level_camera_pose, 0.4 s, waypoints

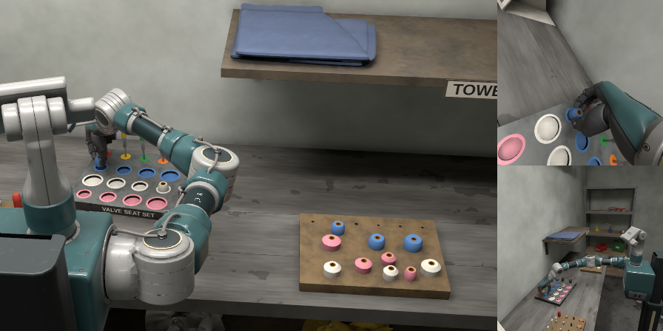R -353 1001 1509, 0 100 3, -48 -3 88, 18, tips 15 29 124, 24 63 125, 6 63 125, -10 43 56, -22 42 51. Base. Camera 1058, 1 56 83, 100 -2 0
R412750627500600503452497588018t500500500i500500500m500500500r500500500l500500500 B500500500

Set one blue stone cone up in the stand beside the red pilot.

R412753627500600503452497588004t500515496i498493497m500494497
